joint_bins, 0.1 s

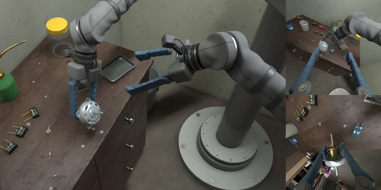R joints 69 4 -68 41 90 -72 114, 752 13 84, 29 36 -89, -82 -37 -42, 42. L joints 53 45 -56 120 65 -67 54, 596 72 253, 63 -53 -57, -58 -81 12, 99. Camera 826 583 884, -27 -55 -79, -91 41 2

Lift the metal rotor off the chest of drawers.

128 132 136 130 143 117 127 67 122 125 130 122 117 147 114 204
